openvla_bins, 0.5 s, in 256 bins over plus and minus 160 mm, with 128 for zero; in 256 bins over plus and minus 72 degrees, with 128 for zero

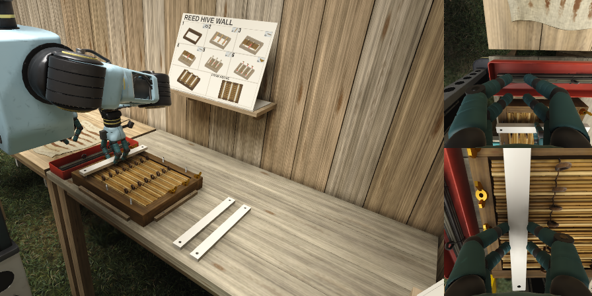R -407 35 1135, -7 90 44, 82 30 -49, 23, tips 19 -19 130, 19 20 131, -19 21 131, -19 -19 130. L -594 -38 1143, -7 90 44, 57 -32 76, 16, tips 19 16 131, 19 -16 131, -19 -16 131, -19 16 131. Base. Camera 633, 7 -90 -44

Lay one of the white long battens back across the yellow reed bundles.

127 137 133 128 128 128 20 128 128 128 128 128 128 128 128 128 128 128 128 128 128 128 128 128 128 38 128 128 128 128 128 128 128 128 128 128 128 128 128 128 128
